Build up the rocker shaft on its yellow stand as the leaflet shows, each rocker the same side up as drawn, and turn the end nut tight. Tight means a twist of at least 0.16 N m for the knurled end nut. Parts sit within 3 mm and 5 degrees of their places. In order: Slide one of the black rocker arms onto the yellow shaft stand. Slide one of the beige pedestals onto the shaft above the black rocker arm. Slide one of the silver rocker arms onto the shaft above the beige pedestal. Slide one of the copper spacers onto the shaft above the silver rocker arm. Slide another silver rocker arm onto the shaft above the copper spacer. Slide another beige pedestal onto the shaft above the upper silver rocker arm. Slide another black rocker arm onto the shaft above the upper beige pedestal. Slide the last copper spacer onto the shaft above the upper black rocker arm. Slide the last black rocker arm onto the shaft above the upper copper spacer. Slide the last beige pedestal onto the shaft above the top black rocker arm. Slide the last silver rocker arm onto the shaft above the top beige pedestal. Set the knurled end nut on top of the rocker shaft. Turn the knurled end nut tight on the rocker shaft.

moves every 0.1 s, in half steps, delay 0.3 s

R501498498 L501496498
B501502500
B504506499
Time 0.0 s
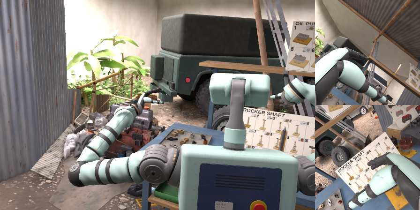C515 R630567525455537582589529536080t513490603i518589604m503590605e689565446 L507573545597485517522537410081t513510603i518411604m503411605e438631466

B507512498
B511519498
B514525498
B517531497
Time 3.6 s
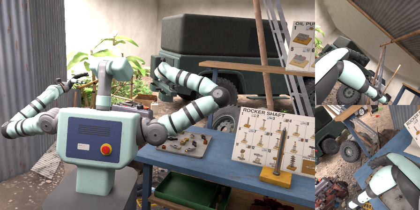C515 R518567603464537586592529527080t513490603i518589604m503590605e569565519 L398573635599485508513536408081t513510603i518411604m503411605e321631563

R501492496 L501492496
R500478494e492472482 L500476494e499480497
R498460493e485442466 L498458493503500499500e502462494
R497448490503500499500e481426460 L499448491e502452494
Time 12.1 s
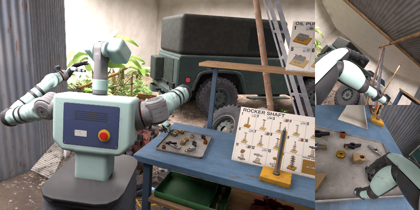C515 R524648626526593526564504423024t513514604i513565605m505537562e539576582 L397555635599485508513537408081t513510603i518411604m503411605e323613562

R499494485501500509500i500502500m500501500
hold
R500498500499500502500
hold
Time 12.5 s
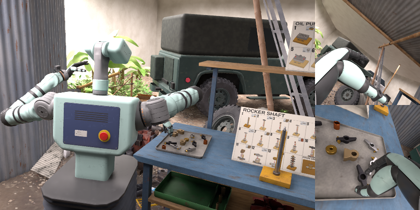C515 R523646618508594532564520426020t513516605i513563606m505536562e551576574 L398555635599485508513537408081t513510603i518411604m503411605e323613562

R501500496
R501510496
R501524498
R501536498
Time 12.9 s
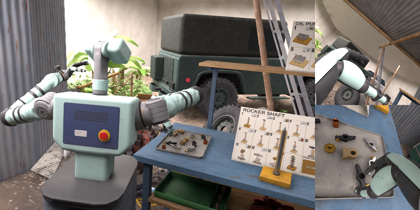C515 R523646618507595532563521425023t513515604i513564605m505537562e552576574 L397555635599485508513537408081t513510603i518411604m503411605e323613562

R500538500
R506524507
R511504515
R513498516
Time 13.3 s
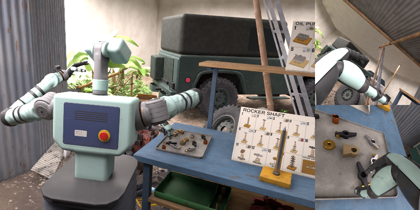C515 R523651618507595532563521425023t513515604i513564605m505537562e552579574 L398555635599485508513537408081t513510603i518411604m503411605e323613562

R512494513
R508478507
R504464501
R501472498
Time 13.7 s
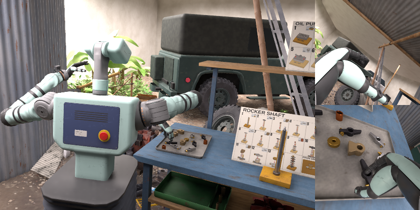C515 R525655621507595532563521425023t513515604i513564605m505537562e551581575 L398555635599485508513537408081t513510603i518411604m503411605e323613562

hold
R501496498
hold
R501498498501500498500t500497500i500503500
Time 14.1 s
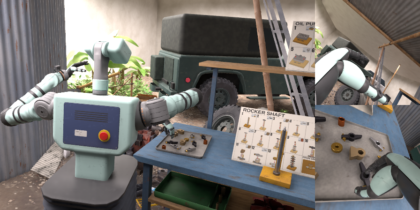C515 R526650622507595532563521425023t513515604i513564605m505537562e551578575 L397555635599485508513537408081t513510603i518411604m503411605e323613562

R499496491498502493500t500496500i500504500
R496494483496504488500i500504500
R490492475493506478500
R487492467492508471500
R489492472492506476500
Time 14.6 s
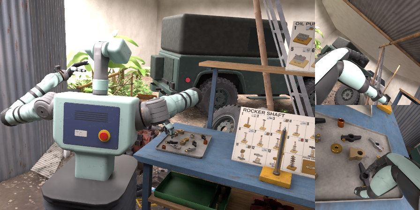C515 R525649621510595531563518425027t513512604i513566605m505537562e549577576 L398555635599485508513537408081t513510603i518411604m503411605e323613562

R495494481494506483500
R500496489
hold
hold
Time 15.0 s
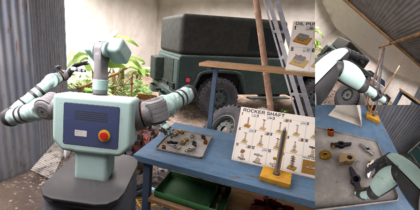C515 R524648616527593526562504421029t513511604i513568605m505537562e544575580 L397555635599485508513537408081t513510603i518411604m503411605e323613562

hold
R511506500t500504500i500497500
R518516505t500506500i500495500
R521530506500498500500
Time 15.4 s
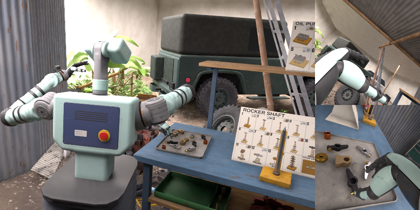C515 R524648615531592524561500420029t513511604i513568605m505537562e542575581 L398555635599485508513537408081t513510603i518411604m503411605e323613562

R522538504t500504500i500495500
R515534501t500504500i500495500
R504524500i500495500
R499510497t500503500i500495500
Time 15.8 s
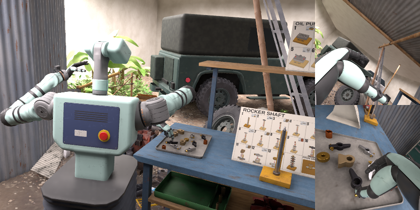C515 R527652616531592524561500421022t513516604i513564605m505537562e543577581 L397555635599485508513537408081t513510603i518411604m503411605e323613562

Rt500504500i500495500
R501498498i500495500
Rt500504500i500497500
Rt500502499i500497499
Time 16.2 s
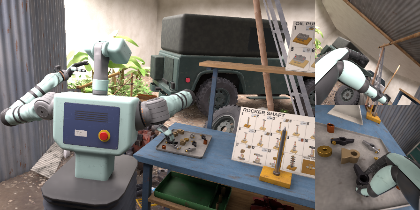C515 R528658617531592524561500421016t513519604i513559605m505537562e543582581 L398555635599485508513537408081t513510603i518411604m503411605e323613562

Rt500506499i501493498m500500498
Rt501510497i502489496m500500497
Rt501512497i502488497
Rt501512497m500500497
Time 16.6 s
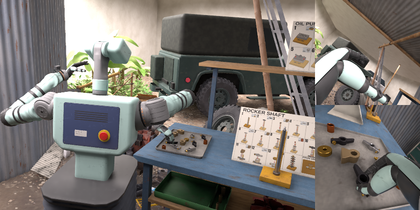C515 R528658617531592524561500421013t513521604i513556605m505537562e543582581 L397555635599485508513537408081t513510603i518411604m503411605e323613562

Rt501512497
R501496496i501488496m500500497
R501488498e503502499
R503478497
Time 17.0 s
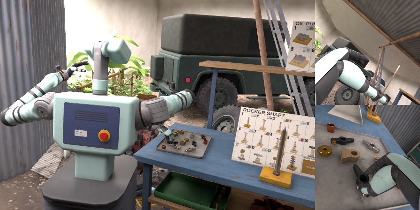C515 R528658617531592524561500421011t513522604i513555605m505537559e543582581 L397555635599485508513537408081t513510603i518411604m503411605e323613562

R511464487500504500500m500500498
R521452474499508502500
R536450452500518504500t501513497m500500498
R551454430501532509500m500500498
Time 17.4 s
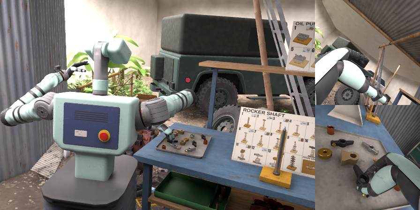C515 R529654616531592524560500420011t513522604i513554605m505537556e545579579 L397555635599485508513537408081t513510603i518411604m503411605e323613562

R554456416503544514500
R550462410504550517500m500501498
R547464413505550519500
R547460417508550523500
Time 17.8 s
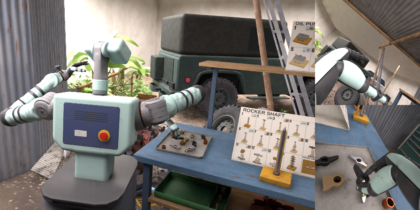C515 R537645604530593520545504411011t513522604i513554605m505537554e554574571 L397555635599485508513537408081t513510603i518411604m503411605e323613562

R553456420512550524500
R559452424516544525500
R568446434520534525500
R577440446523524524500
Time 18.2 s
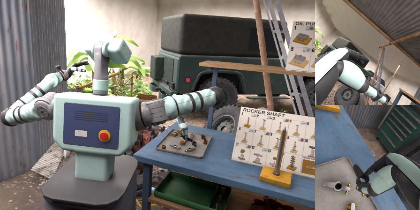C515 R547637586521596516508515401012t513522604i513555605m505538552e571570549 L398555635599485508513537408081t513510603i518411604m503411605e323613562

R580438458523512519500
R584440466521504512500
R585442473519496507500
R588442476516490502500
